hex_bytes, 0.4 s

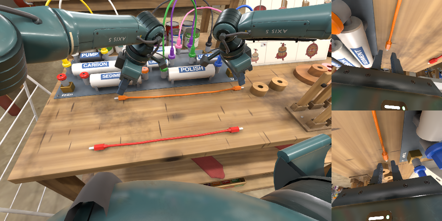R 258 331 449, 48 87 11, -21 0 98, 24. L -145 330 398, -50 87 -2, 4 0 -100, 24. Base. Head -20 48. Camera 381, 0 74 67, 100 0 0

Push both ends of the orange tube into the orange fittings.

8BE7FA95683D800867C8B8CA8159607BC80178DC8B800800800800800
